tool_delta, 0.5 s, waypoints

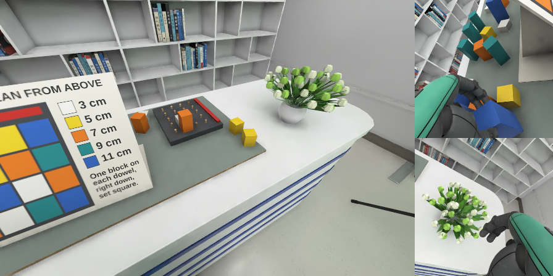R 467 -17 334, -1 100 -1, -20 1 98, 63, tips 15 8 125, 24 86 126, 6 85 125, -10 40 66, -21 39 59. L -714 256 161, 0 100 0, -51 0 -86, 34, tips 15 -23 124, 24 -72 125, 7 -72 125, -10 -40 62, -21 -39 56. Base. Head 0 22. Camera 386, 0 66 75, 100 0 0

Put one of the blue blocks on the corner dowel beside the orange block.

R499500500500500500501t500500500i500500500m500500500r500500499l501500499 L521447412500500479486t501488498i499507499m499508498r500500496l500499496 B500500500
